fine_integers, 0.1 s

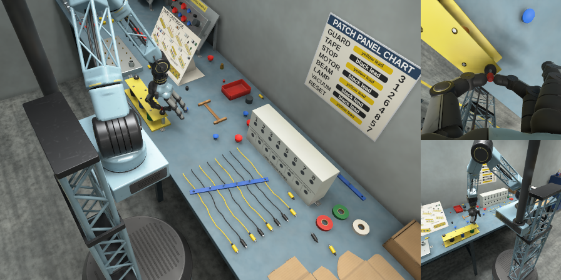R 392 340 116, 0 -1 -100, 67 -74 0, 11, tips 0 -19 158, 30 110 168, 0 15 160, -30 110 168. Base. Camera -128 -698 1228, 41 51 -76, 82 -57 6
39187,33960,11575,29253,11346,-84,1052,0,-1915,15772,3034,10966,16824,0,1466,15998,-3034,10995,16835,0,0,0

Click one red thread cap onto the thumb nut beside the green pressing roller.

39179,33998,11160,29263,11354,-59,0,0,-1626,15669,3034,10913,16852,0,1037,15783,-3034,10935,16847,8,1,-4
